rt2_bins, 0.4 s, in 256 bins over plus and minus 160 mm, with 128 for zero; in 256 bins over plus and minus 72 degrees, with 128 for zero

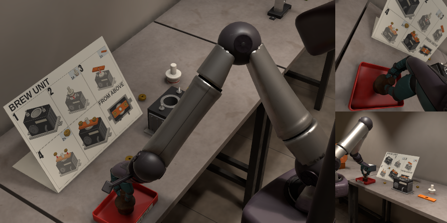R 411 341 73, 0 0 -100, 100 -4 0, 13, tips 14 32 124, 24 60 125, 6 60 125, -10 43 56, -22 42 51. Base. Camera -382 792 1167, 60 -45 -66, -61 -79 0

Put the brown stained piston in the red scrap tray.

0 128 128 128 128 128 128 254 128 128 128 128 128 128 128 128 128 128 128 128 128 128 128 128 128 128
